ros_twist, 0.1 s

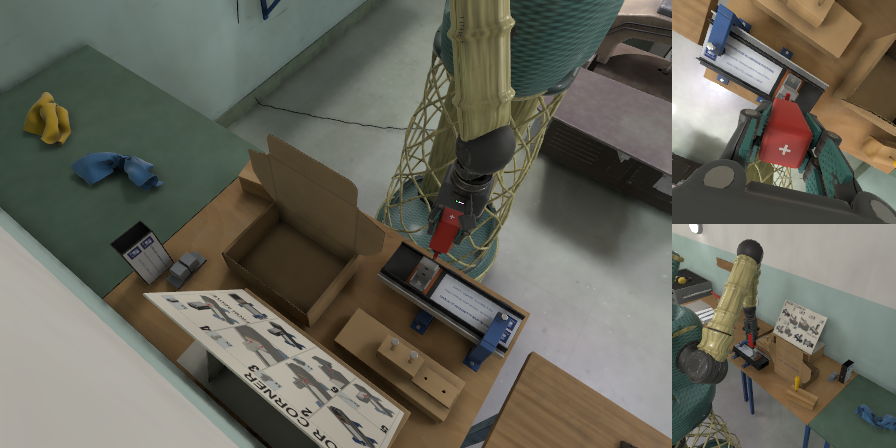R 600 87 272, 0 -2 -100, 12 -99 2, 42. Base. Camera 1102 125 988, -46 -27 -84, -51 86 0

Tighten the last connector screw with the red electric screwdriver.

twist: {linear: {x: -0.005, y: 0.000, z: -0.003}, angular: {x: 0.00, y: 0.00, z: 0.00}}
gripper: {position: 0.032}
cmd_vel: {linear: {x: 0.000, y: 0.000}, angular: {z: 0.00}}
